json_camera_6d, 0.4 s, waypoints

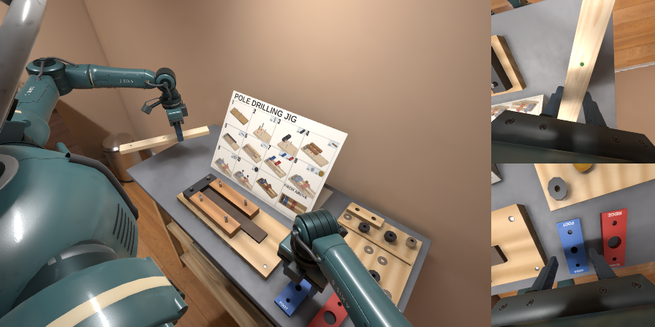R 125 270 542, 2 75 66, 70 46 -55, 59. L -248 -107 878, 2 75 66, -36 -61 71, 37. Base. Camera 618, -2 -75 -66
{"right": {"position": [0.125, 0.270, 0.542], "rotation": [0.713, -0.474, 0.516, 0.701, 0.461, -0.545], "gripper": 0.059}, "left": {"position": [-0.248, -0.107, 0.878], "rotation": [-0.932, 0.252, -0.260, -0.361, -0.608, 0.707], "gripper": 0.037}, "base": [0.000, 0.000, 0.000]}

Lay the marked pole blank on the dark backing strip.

{"right": {"position": [0.125, 0.270, 0.543], "rotation": [0.713, -0.474, 0.516, 0.701, 0.461, -0.545], "gripper": 0.060}, "left": {"position": [-0.215, -0.047, 0.808], "rotation": [-0.998, -0.027, 0.063, 0.066, -0.658, 0.750], "gripper": 0.000}, "base": [0.000, 0.000, 0.000]}
